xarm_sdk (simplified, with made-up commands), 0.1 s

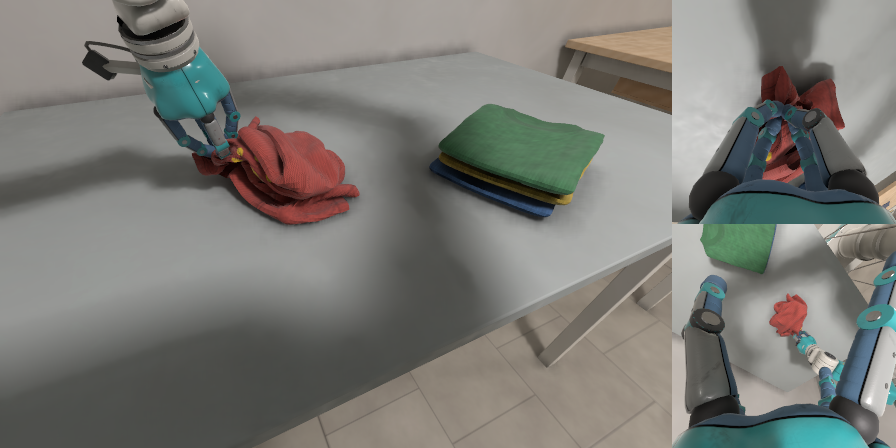R 416 -263 458, 0 0 -100, 0 100 0, 126, tips 0 -73 123, 97 0 108, 0 72 123, -97 0 108. L 556 -25 69, 32 -14 -94, 92 27 27, 1, tips 0 5 124, 9 0 125, 0 -10 123, -10 0 125. Base. Head -22 42. Camera 154 -32 262, 69 -28 -67, -38 -93 0
right.set_servo_cartesian([416.0, -262.7, 457.7, -180.0, -0.2, -180.0])
right.set_gripper_position(850)
right.move_thumb(0.0, -72.6, 123.2)
right.move_index(96.6, 0.0, 108.2)
right.move_middle(0.0, 72.4, 123.3)
right.move_ring(-96.6, 0.0, 108.2)
left.set_servo_cartesian([556.3, -24.5, 68.6, 163.9, 12.5, 102.6])
left.set_gripper_position(5)
left.move_thumb(0.0, 4.6, 123.9)
left.move_index(8.7, 0.0, 125.2)
left.move_middle(0.0, -9.5, 122.9)
left.move_ring(-10.1, 0.0, 124.8)
base.move(0.0, 0.0, 0.0)
head.move(-22.1, 42.1)

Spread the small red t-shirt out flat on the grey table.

right.set_servo_cartesian([416.1, -262.5, 457.5, -180.0, -0.1, -180.0])
right.move_thumb(0.0, -72.5, 123.2)
right.move_index(96.7, 0.0, 108.4)
right.move_ring(-96.7, 0.0, 108.4)
left.set_servo_cartesian([549.6, -19.3, 93.0, 164.0, 12.5, 102.6])
left.set_gripper_position(0)
left.move_thumb(0.0, -24.6, 99.1)
left.move_index(-32.7, 0.0, 84.2)
left.move_middle(0.0, 28.2, 89.1)
left.move_ring(31.4, 0.0, 85.5)
base.move(-0.1, 0.0, 0.0)
